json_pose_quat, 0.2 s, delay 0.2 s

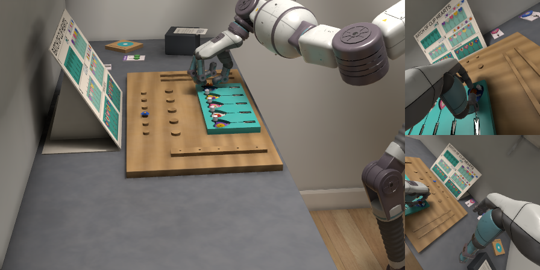R 537 -546 283, 0 0 -100, 100 0 0, 119, tips 21 -14 152, 30 130 154, 6 130 155. L 649 -274 45, 6 -1 -100, -99 13 -6, 7, tips 24 -37 133, 27 -74 136, 9 -55 81. Camera 1542 1374 696, -43 -81 -40, -88 47 0
{"right": {"position": [0.537, -0.546, 0.283], "rotation": [0.000, 0.707, 0.707, 0.000], "gripper": 0.119, "thumb": [0.021, -0.014, 0.152], "index": [0.030, 0.130, 0.154], "middle": [0.006, 0.130, 0.155]}, "left": {"position": [0.649, -0.274, 0.045], "rotation": [0.019, -0.659, 0.752, -0.023], "gripper": 0.007, "thumb": [0.024, -0.037, 0.133], "index": [0.027, -0.074, 0.136], "middle": [0.009, -0.055, 0.081]}}

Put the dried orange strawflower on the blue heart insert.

{"right": {"position": [0.537, -0.547, 0.283]}, "left": {"position": [0.650, -0.273, 0.034], "rotation": [0.019, -0.660, 0.751, -0.023], "gripper": 0.000, "thumb": [0.024, -0.040, 0.132], "index": [0.027, -0.071, 0.134], "middle": [0.009, -0.054, 0.082]}}
